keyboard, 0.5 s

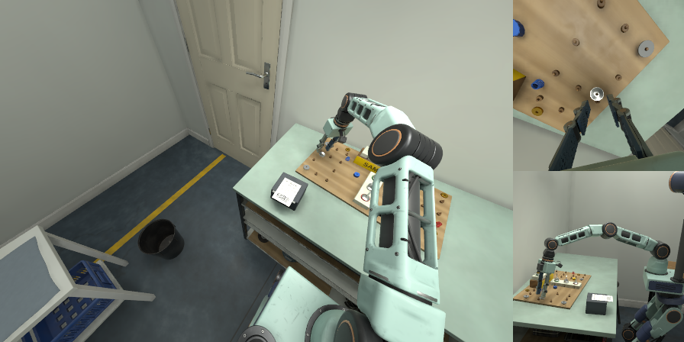R 346 613 640, -4 98 18, -98 -1 -21, 41. Base. Camera 672, 0 78 62, 100 0 0

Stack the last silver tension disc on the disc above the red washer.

> a1 f17 s1 l1
